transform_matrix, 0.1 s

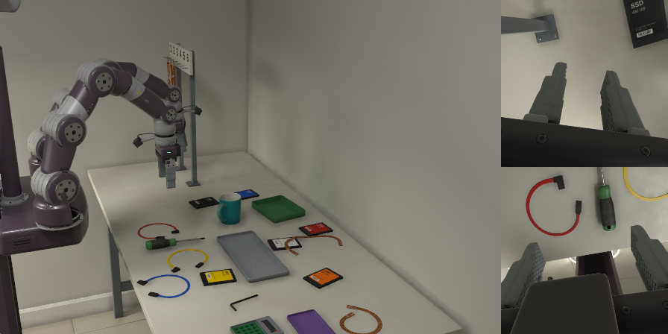R 410 -25 223, 0 0 -100, 0 -100 0, 94. L 563 339 205, 21 6 -98, -34 -93 -13, 38. Base. Camera 4 -1783 923, 35 87 -34, 93 -37 1
right matrix: 1.000 0.000 0.002 0.410 0.000 -1.000 -0.004 -0.025 0.002 0.004 -1.000 0.223; gripper: 0.094
left matrix: 0.917 -0.341 0.208 0.563 -0.361 -0.931 0.063 0.339 0.172 -0.132 -0.976 0.205; gripper: 0.038
base: 0.000 0.000 0.000

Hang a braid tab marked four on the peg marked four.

right matrix: 1.000 0.000 0.000 0.412 0.000 -1.000 -0.003 -0.026 0.000 0.003 -1.000 0.222
left matrix: 0.917 -0.342 0.204 0.565 -0.361 -0.930 0.064 0.338 0.168 -0.133 -0.977 0.204
base: 0.023 -0.004 -0.065
